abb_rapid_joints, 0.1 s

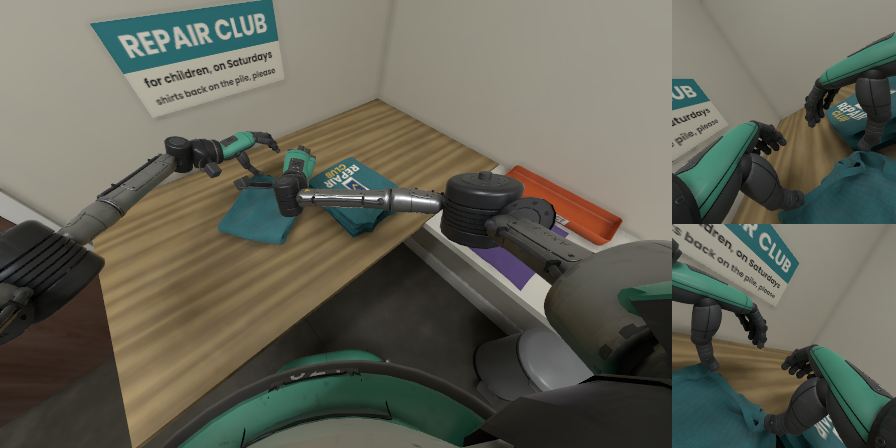R joints 68 13 -91 80 -7 -75 106, 624 26 97, 55 3 -83, 81 -25 53, 70, tips 15 4 124, 21 89 126, 4 90 125, -12 90 122, -27 89 109. L joints 64 26 -62 45 133 -42 -76, 684 106 101, 24 -49 -84, -55 64 -54, 71, tips 15 -4 125, 21 -89 125, 4 -89 125, -13 -90 122, -28 -91 108. Torso joints 288. Base. Head -9 49. Camera 110 -12 534, 58 -10 -81, -15 -99 1
T_ROB_R: MoveAbsJ [67.9,12.9,-91.2,80.0,-6.6,-74.8,106.3], vmax, fine, tool0;
T_ROB_R: g_MoveTo 70.3;
T_ROB_R: Set_thumb [15.1,4.2,124.3];
T_ROB_R: Set_index [20.9,89.4,125.6];
T_ROB_R: Set_middle [3.7,89.5,124.9];
T_ROB_R: Set_ring [-12.2,90.1,121.9];
T_ROB_R: Set_little [-27.4,89.3,108.5];
T_ROB_L: MoveAbsJ [63.6,26.5,-61.6,44.5,132.9,-41.8,-76.5], vmax, fine, tool0;
T_ROB_L: g_MoveTo 70.5;
T_ROB_L: Set_thumb [15.2,-3.8,124.7];
T_ROB_L: Set_index [21.1,-89.4,125.2];
T_ROB_L: Set_middle [3.7,-89.3,125.0];
T_ROB_L: Set_ring [-13.0,-89.7,121.5];
T_ROB_L: Set_little [-27.7,-91.0,108.0];
Set_torso [288.3];
Set_base [0.0,0.0,0.0];
Set_head [-8.6,49.3];

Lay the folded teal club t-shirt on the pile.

T_ROB_R: MoveAbsJ [68.2,12.8,-90.7,81.6,-6.3,-76.5,105.5], vmax, fine, tool0;
T_ROB_R: g_MoveTo 70.5;
T_ROB_R: Set_thumb [15.0,3.9,124.2];
T_ROB_R: Set_index [20.9,89.6,125.6];
T_ROB_R: Set_middle [3.7,89.7,124.9];
T_ROB_R: Set_ring [-12.2,90.3,121.9];
T_ROB_L: MoveAbsJ [63.1,29.3,-62.0,49.0,132.4,-40.7,-74.3], vmax, fine, tool0;
T_ROB_L: Set_thumb [15.3,-3.8,124.7];
T_ROB_L: Set_index [21.0,-89.6,125.1];
T_ROB_L: Set_middle [3.7,-89.5,125.0];
T_ROB_L: Set_ring [-13.0,-89.9,121.5];
T_ROB_L: Set_little [-27.6,-91.2,108.0];
Set_base [0.2,0.1,0.0];
